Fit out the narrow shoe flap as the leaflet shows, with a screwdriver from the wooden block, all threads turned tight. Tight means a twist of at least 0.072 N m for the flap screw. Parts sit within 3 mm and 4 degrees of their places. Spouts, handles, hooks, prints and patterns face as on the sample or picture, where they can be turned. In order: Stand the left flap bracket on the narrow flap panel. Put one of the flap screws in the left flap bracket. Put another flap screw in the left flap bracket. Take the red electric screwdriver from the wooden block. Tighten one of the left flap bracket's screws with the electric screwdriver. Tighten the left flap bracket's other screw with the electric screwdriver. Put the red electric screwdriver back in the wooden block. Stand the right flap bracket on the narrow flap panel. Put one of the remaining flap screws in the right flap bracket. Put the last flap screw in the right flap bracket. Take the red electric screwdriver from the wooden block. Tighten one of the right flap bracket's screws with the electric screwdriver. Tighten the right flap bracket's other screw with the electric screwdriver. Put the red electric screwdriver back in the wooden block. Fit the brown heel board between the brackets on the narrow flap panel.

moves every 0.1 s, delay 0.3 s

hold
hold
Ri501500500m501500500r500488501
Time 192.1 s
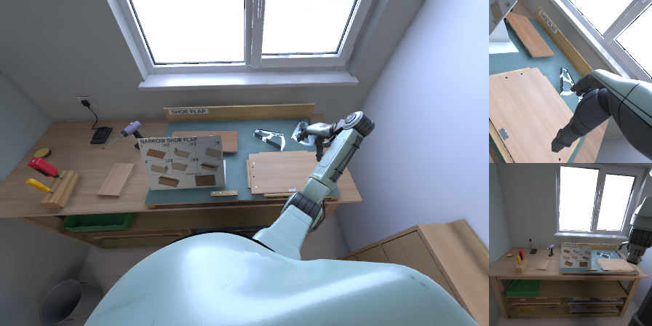C554 R576659388500600500457500590115t519487648i527625649m505626650r484626645e543632301 E474554

Ri502500500m502500500r500451492
Ri503500500m502500500r502430465
Rm502500500r503439438
Rr504471444
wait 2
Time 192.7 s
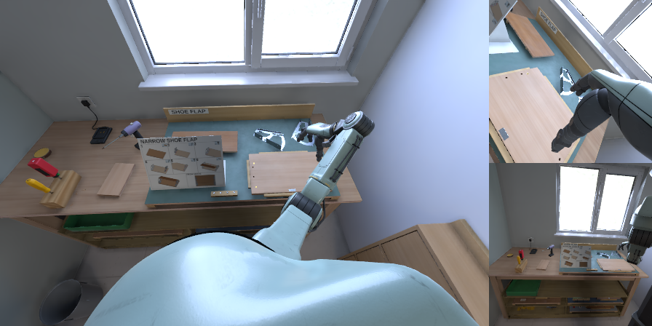C554 R576659388500600500457500590115t519487648i530625649m507626650r484564625e543632301 E474554

hold
Rr500500499 B500500497
B501500488
B501500475
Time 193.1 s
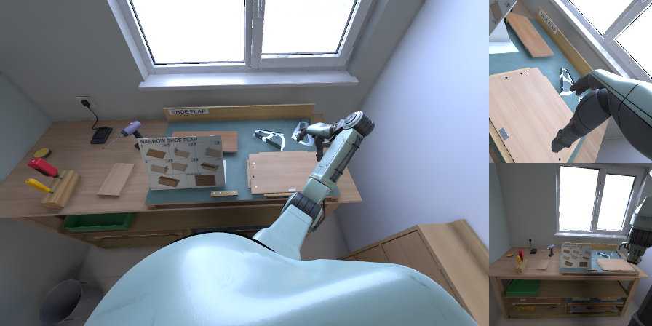C554 R576659388500600500457500590115t519487647i530625649m508626650r487548581e543632301 E474554

R501500499 B502500464
R502500499 B503500455
B503500448
R501500500 B503500443
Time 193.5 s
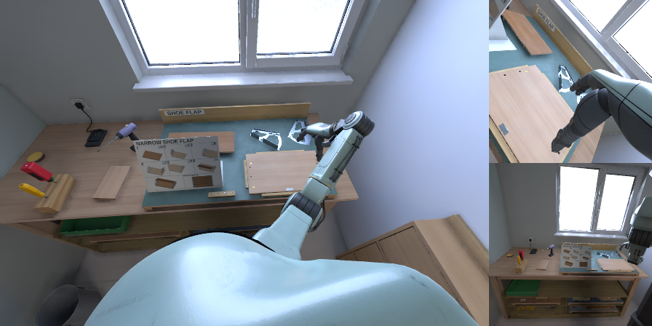C554 R576659388500600500457500590115t519487647i530625649m508626650r487548580e544632300 E474554

B503500441
B503500441
B503500445
B503500451
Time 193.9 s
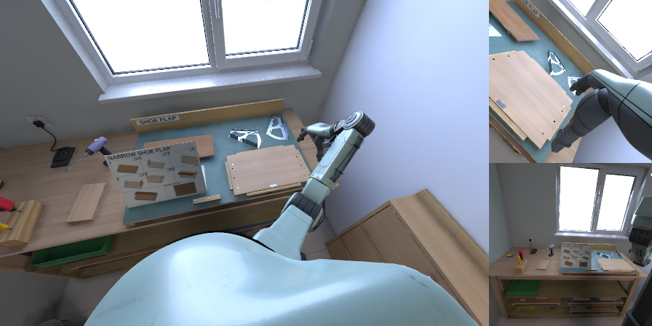C554 R576659388500600500457500590115t519487647i530625649m508626650r487548580e545632300 E474554

B503500459
B502500468
R498500500 B501500479
hold
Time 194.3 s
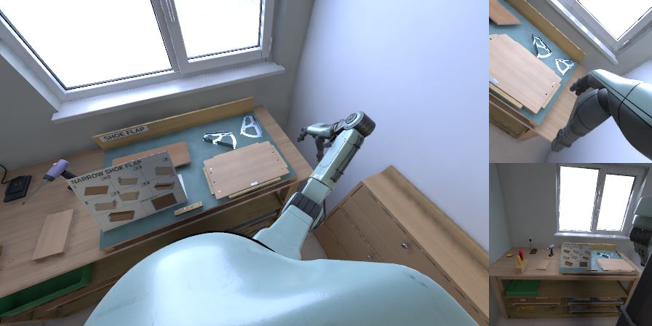C554 R576659388500600500457500590115t519487647i530625649m508626650r487548580e544632300 E474554

R498499500 B506500500
B517500502
B530500502
B541500503
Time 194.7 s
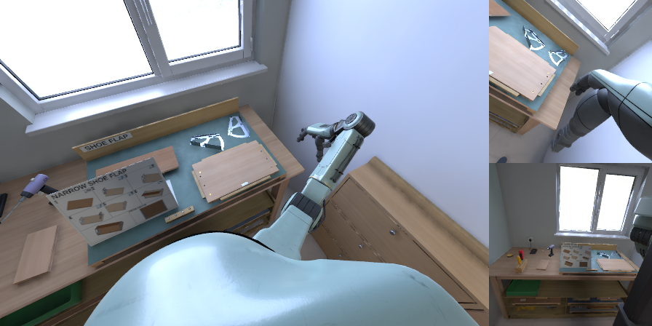C554 R576659388500600500457500590115t519487647i530625649m508626650r487548580e542632302 E474554

B548500503
B552500503
B552500504
B549500504
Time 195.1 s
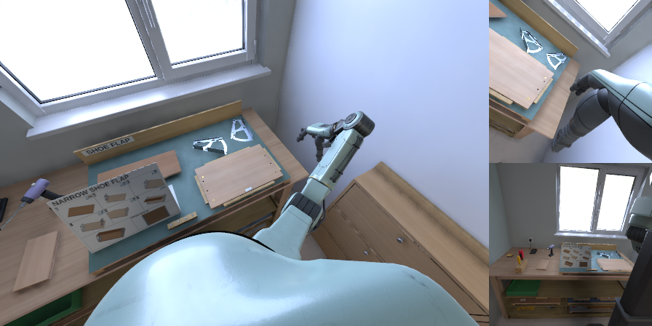C554 R576659388500600500457500590115t519487647i530625649m508626650r487548580e541632304 E474554

B543500503
B534500502
B522500502
B509500501
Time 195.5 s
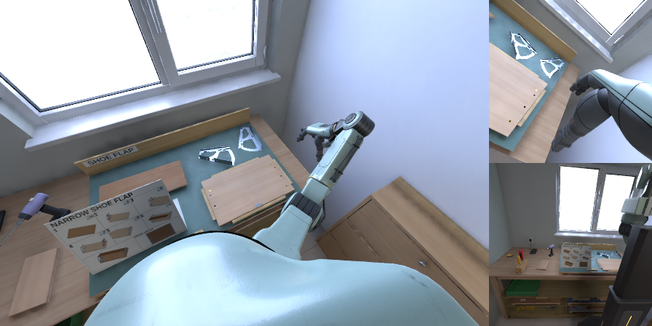C554 R576659387500600500457500590115t519487647i530625649m508626650r487548580e542632302 E474554

R502498496
hold
hold
hold
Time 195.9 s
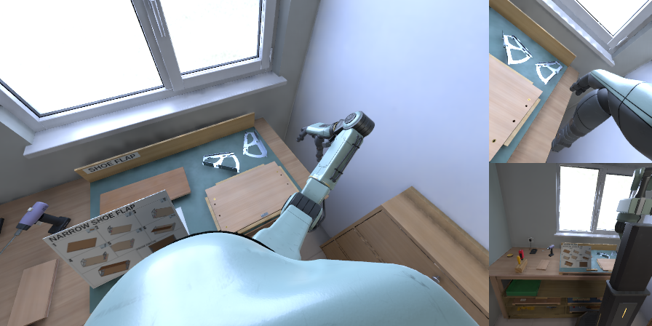C554 R576659387500600499457501590115t519487647i530625649m508626650r487548580e543632300 E474554

hold
hold
hold
R497501503500503501500t500501501i500496501m500499500
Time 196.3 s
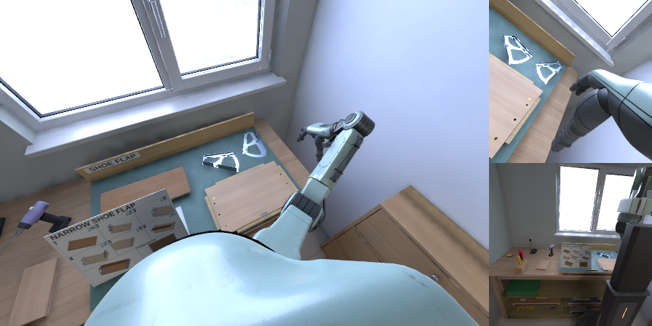C554 R576659388500600500457500590115t519487647i530625649m508626650r487548580e543632300 E474554

R493505508500507502500t500505501i500493501m500495500
R489508514500511503500t500508501i500490500m500492500
R487509517500514503500t500510501i500490500m500490500
R486510517501516504500t500510501i500490500m500489500
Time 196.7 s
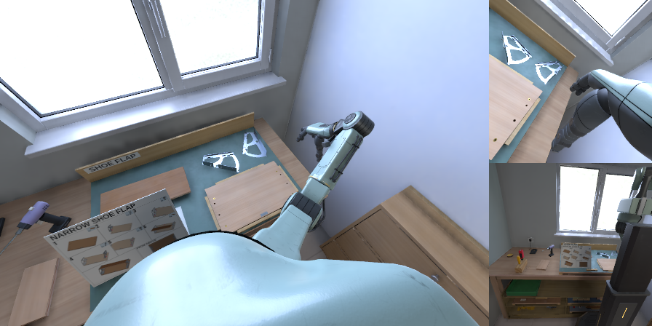C554 R575659389499600500460500592115t519487648i530623650m508625650r487548580e541633301 E474554

R485511518501517504500i500490500m500489500
R485511518501517504500t500505499i500489500m500489500
R484511518502516504500t500503498i500489500m500489500
R484512519502517504500t500506499i500489500m500489500
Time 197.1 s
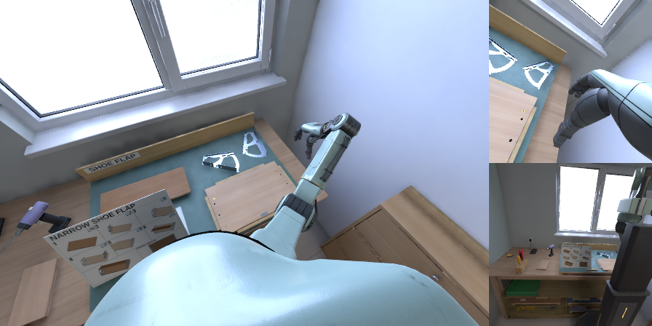C554 R569664396493600501481498598092t519500651i530609650m508613650r487548580e536636301 E474554

R485512518502517505500t500509500i500489500m500489500
R484511517502516505500t500510500i500489500m500489500
R484512517502516504500t500511500i500489500m500489500
R484513517503517504500t500510500i500489500m500489500
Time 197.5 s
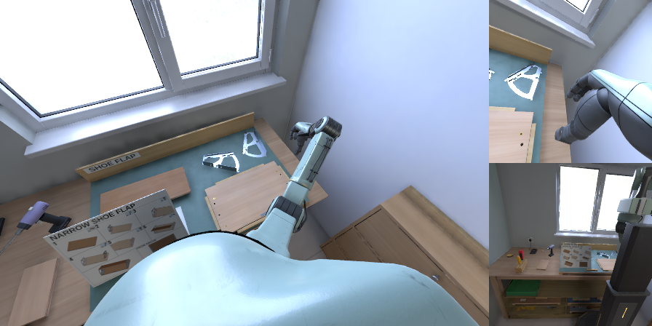C554 R562669405487599505508496600072t520506649i530595650m508599650r487548580e529640301 E474554

R484512516503517505500t500511500i500489500m500489500
R484512516503517505500t500511500i500494500m500489500
R484513515503517505500t500511500i500495500m500495500
R484512515504516505500t500511500m500495500
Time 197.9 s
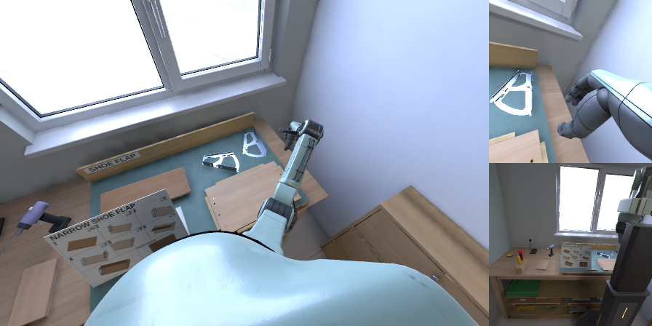C554 R555674413481597513533494594046t519518649i530582650m508585650r487548580e523642301 E474554

R484512515504516505500t500511500
R483513514504516505500t501508498i500495498m500494498r500500499
R483513514504516505500t500501500i500499500m500499500r499500500
R483513513504516505500t500501500
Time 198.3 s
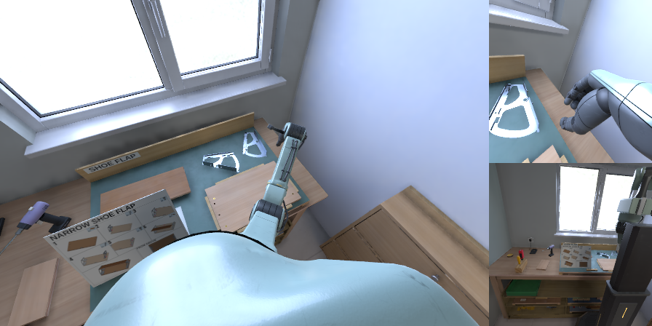C554 R548679421478595523557494582025t520532649i530575650m508576650r487548580e516644301 E474554

R484513512505515505500t500508498i500497499m500497499r500500499
R485513511505515505500t500501500i500501500m500501500r501500500
R485512510505514505500t499500500
R485511510505513505500r500500501
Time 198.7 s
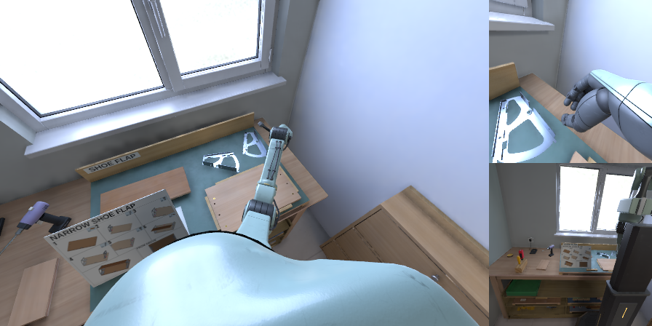C554 R540685427477591534575495565019t520536649i530574650m508574650r486548580e510645302 E474554

R485512509505513505500t500499501
R487510508505512505500
R488509506504510504500
R492506504503507503500
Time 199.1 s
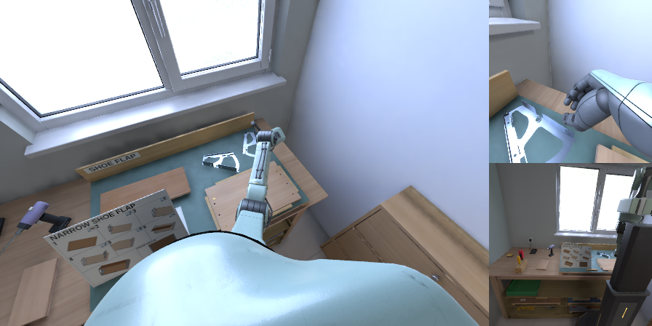C554 R534691432478586545588497548018t519538648i530575650m508575650r487548580e505644304 E474554

R495504502503505502500
R498502501
hold
hold
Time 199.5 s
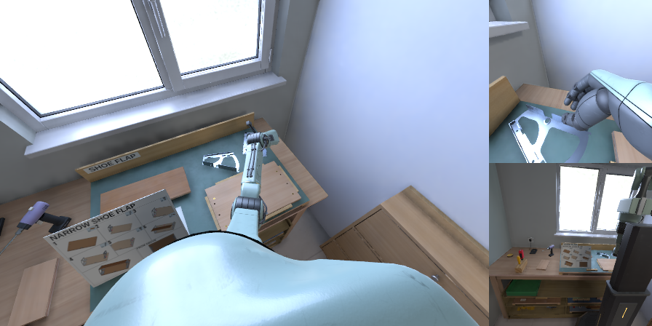C554 R530694435480582553594500535018t519538649i530575650m508575650r487548580e503644305 E474554

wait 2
R499510499
R499520498
R499523498
R500520499
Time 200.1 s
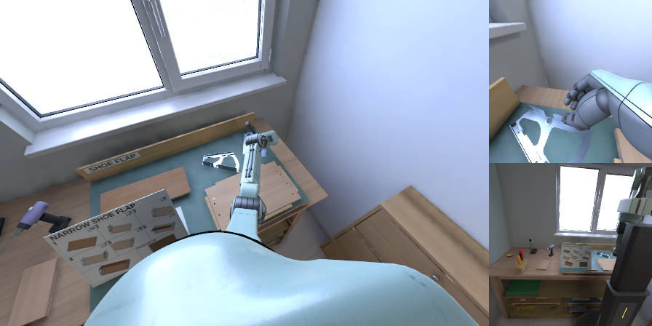C554 R529695436481582554594500534018t519538649i530575650m508575650r487548580e502644306 E474554

R500516500
R500512500
R500507499
hold
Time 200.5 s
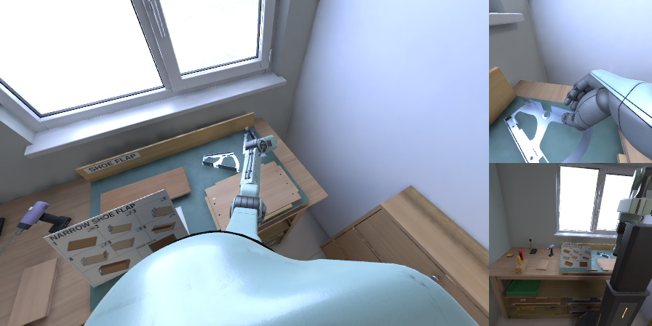C554 R529705435480582554594500534018t519538649i530575650m508575650r487548580e503643307 E474554

hold
hold
Rt500503500i500499500m500499500
Rt500506500i500495500m500496500
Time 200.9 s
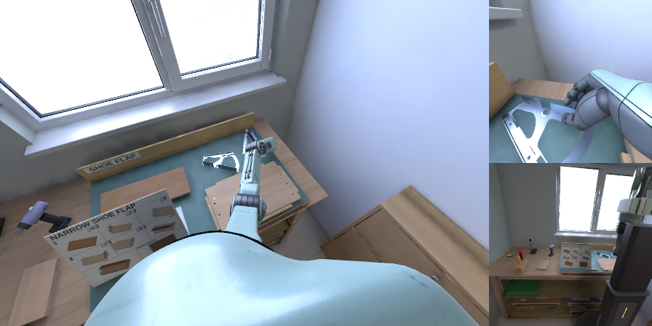C554 R529706435481582554594499534018t519538649i530575650m508575650r487548579e503642307 E474554

hold
Rt500506500i500495500m500495500
Rt500505500i500495500m500495500
Rt500505500i500495500m500495500
Rt500505500i500495500m500495500
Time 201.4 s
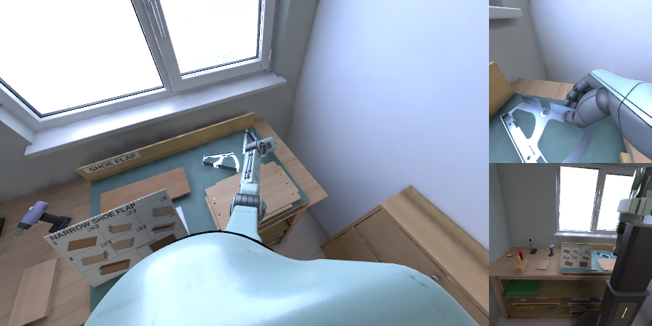C554 R529706435481582554594499534007t520544649i530570650m508571650r487548579e503642307 E474554

Ri500495500m500495500
Rt500502499i500498499m500499499
Rt501516494i498492497m500494497r500500499
Rt503530486i497487494m499488493r500500497
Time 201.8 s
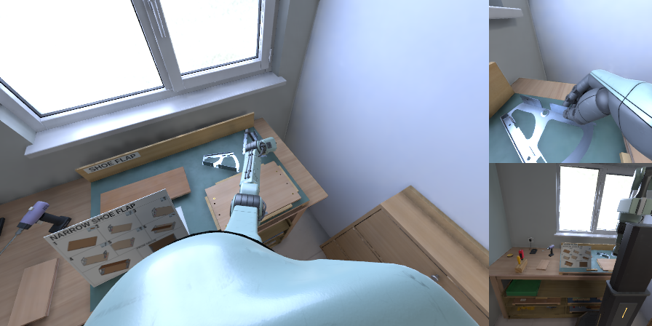C554 R529706435481582554594499534000t520548650i531565651m508566650r487548579e503642307 E474554

Rt505539480i496482492m499483491r500500497
Rr500500497
R500502500i496481491m497484491r500500497
Rr500500497
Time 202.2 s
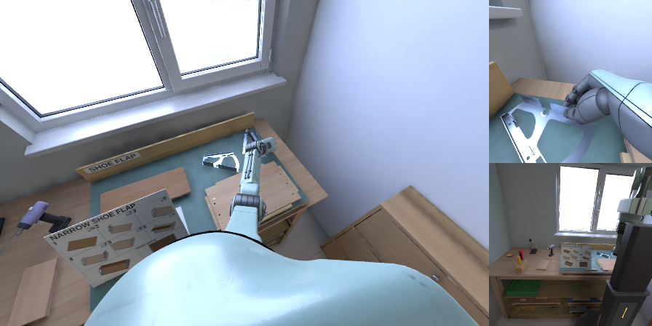C554 R529707435481582554594499534000t520550648i531564650m510564649r487548577e503642307 E474554

Rr500500497
Ri491484492r500501497
R500501500500500500500
R500501499i491484492r500501497
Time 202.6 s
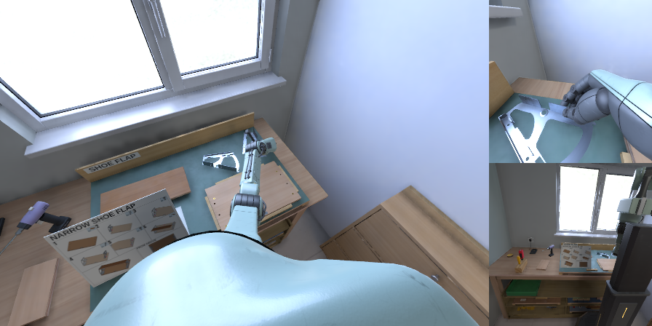C554 R529707435481582554594500534000t522549649i537562649m511564649r487549573e503642307 E474554

R500501499
hold
Rt505537481i496482492r500501498
hold
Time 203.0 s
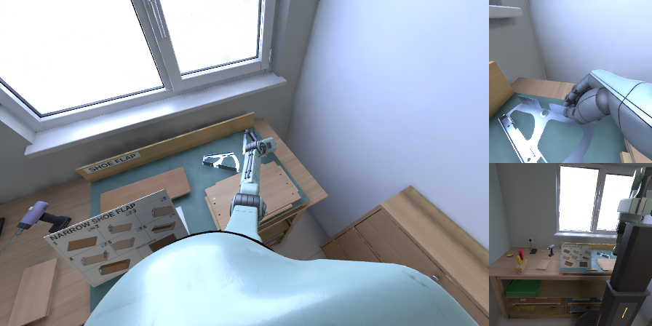C554 R529707435481582554594500534000t521550648i531564650m511564649r487550569e503642307 E474554

R500500500
R500493500
R500483500t504535483i493484493m495485492r500501500
R500473501t503532485i493486494m495486493
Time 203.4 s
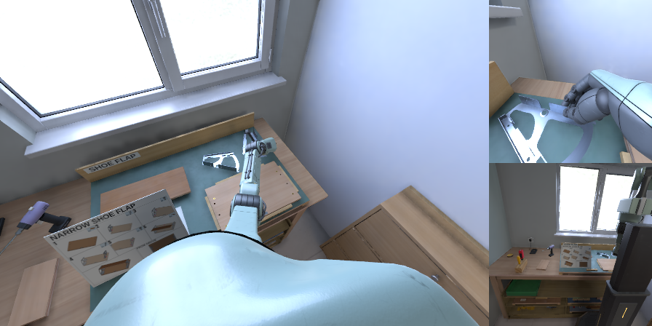C554 R529707435481582554594500534000t521550649i534563650m511564649r487551568e503642307 E474554

R500469500t504527488i494489495m497488494
R500473500t506531486i495486494m501487493
R500481500t507534483i496483492m501486492
R500491501t507538480i497481491m499484491
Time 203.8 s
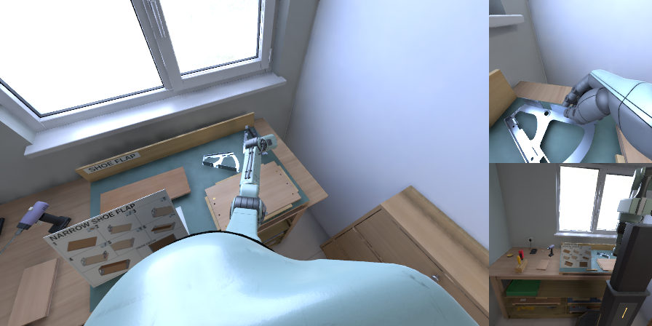C554 R529697435481582554594500534000t519550648i530564650m506564649r487552567e502644305 E474554

R500497500i497481491
hold
Ri493485493m495483491
Ri496483492
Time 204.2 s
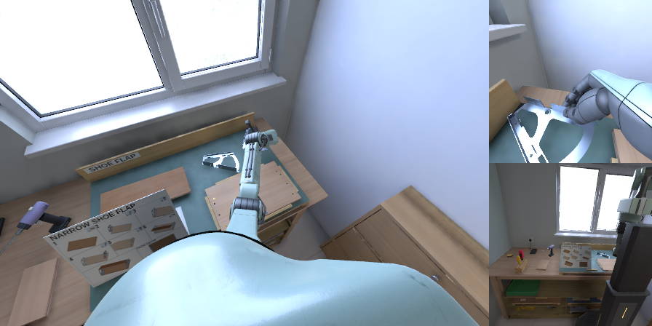C554 R529692435481582554594500534000t521549649i534562649m512565649r487552568e502644305 E474554

hold
hold
R500497500
R500491500e500491500
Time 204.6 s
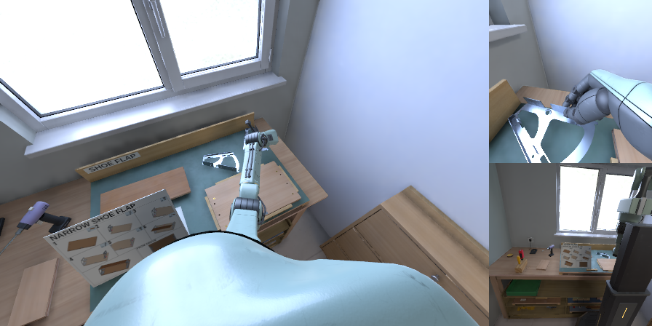C554 R529692435481582554594500534000t520550648i531563650m507564649r487552567e502644305 E474554

R500483500e500483500
R500480500e500480500
R500485499e500485500
Rm499484492e500492500
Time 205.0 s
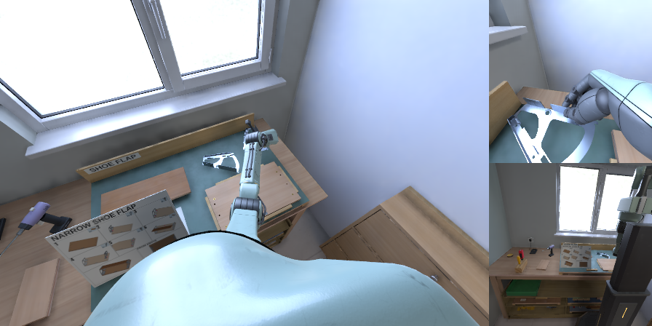C554 R529692435481582554594500534000t519550648i531563650m507564649r487552567e502644305 E474554

hold
R500499500
Ri495482491m504486493
hold
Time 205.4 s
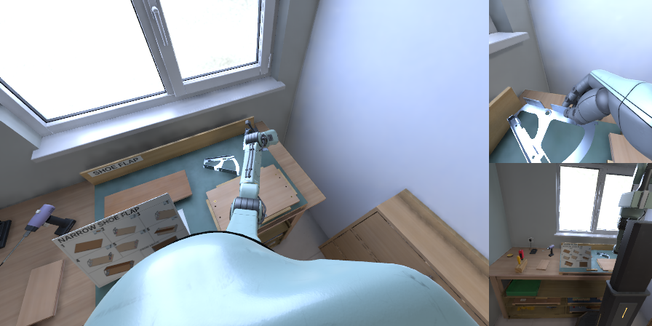C554 R529693435481582554594500534000t519549648i531563650m503564648r487552567e502644305 E474554

hold
B496500500
B487500500
B476500500
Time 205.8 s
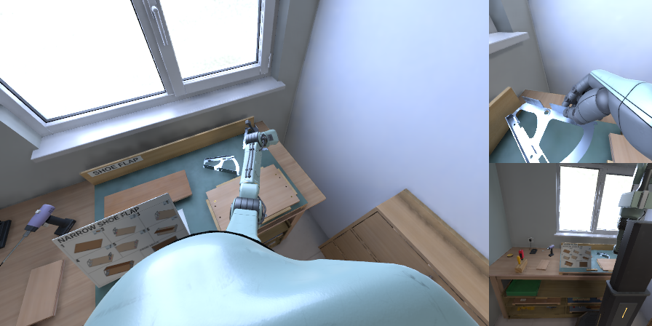C554 R529692435481582554594500534000t521550649i533563649m509564649r487552567e502644305 E474554

B467500500
B460500500
B453500500
B447500500
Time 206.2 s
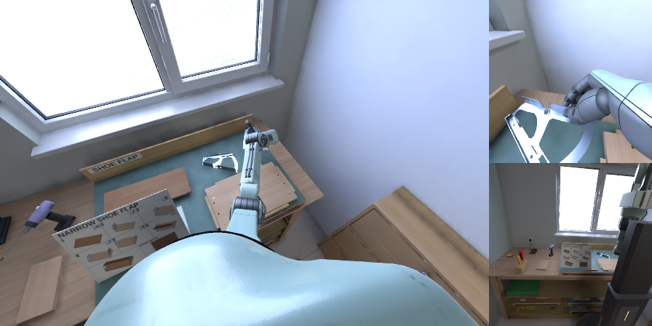C554 R529693434481582554594500534000t521550649i533563649m509564649r487552567e503644304 E474554

B444500500
B442500500
B442500500
B444500500
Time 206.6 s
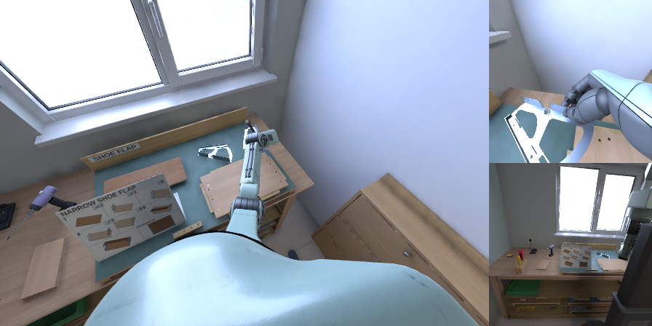C554 R529692435481582554594500534000t521550649i533563649m509564649r487552567e503644304 E474554

B447500500
B452500500
B458500500
B467500500
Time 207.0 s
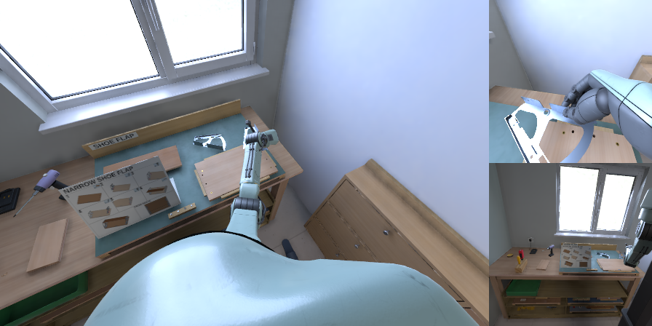C554 R529692435481582554594500534000t521550649i533563649m509564649r487552567e502644305 E474554

B476500500
B485500500
hold
hold
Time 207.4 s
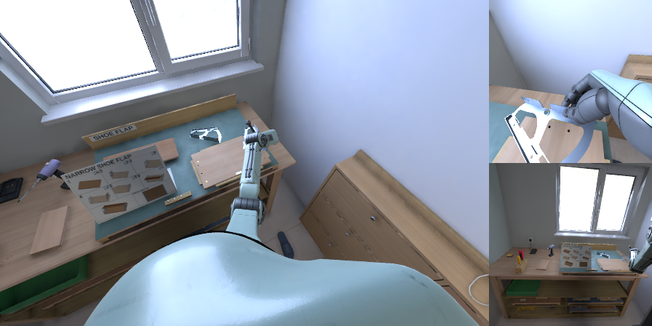C554 R529692435481582554594500534000t521550649i533563649m509564649r487552567e502644306 E474554

hold
R499500500
hold
Ri493481491
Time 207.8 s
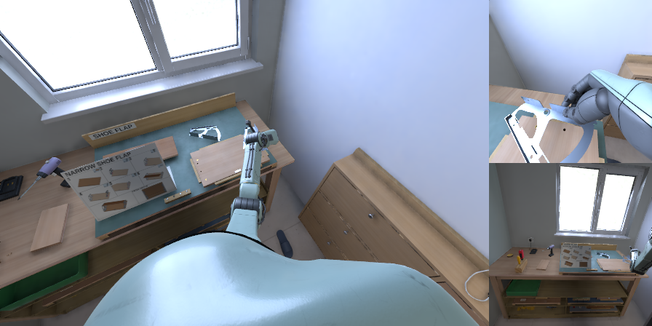C554 R529692435481582554594500534000t521550649i533563649m509564649r487552567e502644304 E474554

hold
hold
R499500499
R494501492
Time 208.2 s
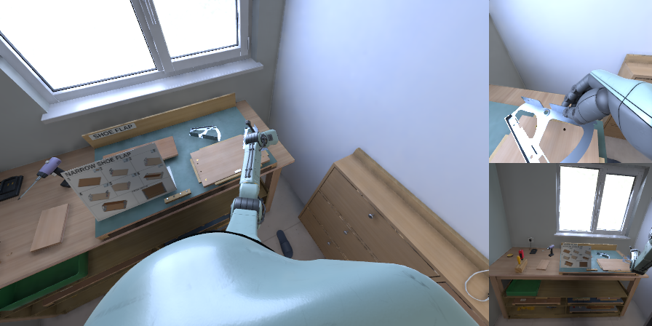C554 R529692435481582554594500534000t521550649i532563650m509564649r487552567e502644305 E474554

R487502484
R480504475501499500500
R476506469501498500500
R472507464500498500500
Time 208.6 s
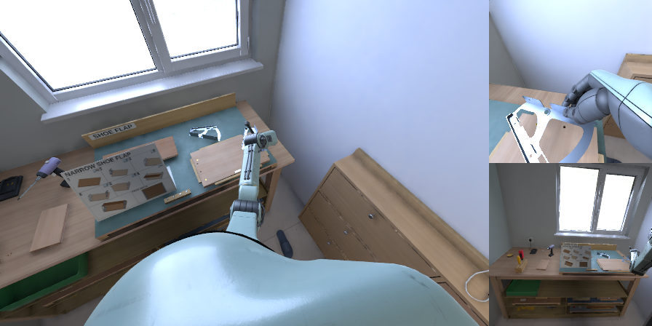C554 R526693431481582554594500534000t521550648i532564650m509564649r487552567e500647301 E474554

R471505462500498500500
R471505460500498501500
R472505460500497501500
R472505460500497501500
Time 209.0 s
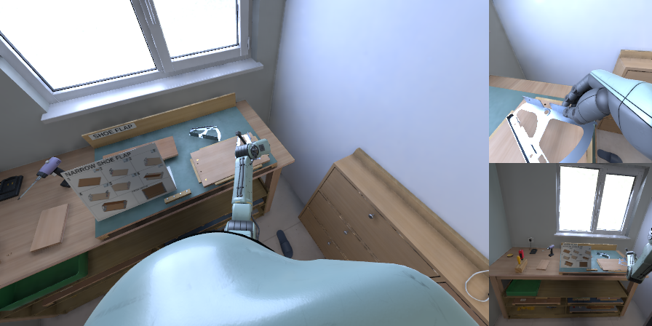C554 R514696416480582554593499537000t521550648i532564650m509564649r487552568e496656285 E474554

R472504460500497501500
R474504462500497501500
R477504466500497501500
R483506475500497501500
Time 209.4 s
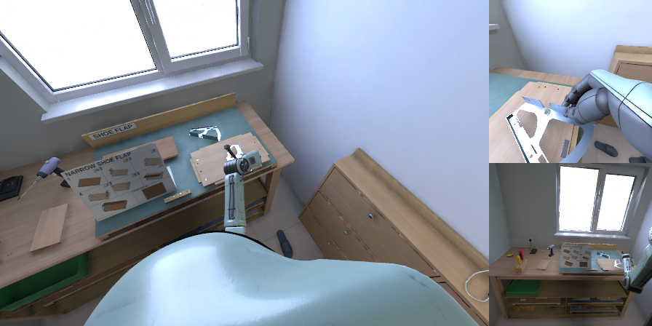C554 R501698398478582553592499540000t521550648i532564650m509564649r487552567e493663267 E474554

R490509484
R496511493
R498513498
R500514500
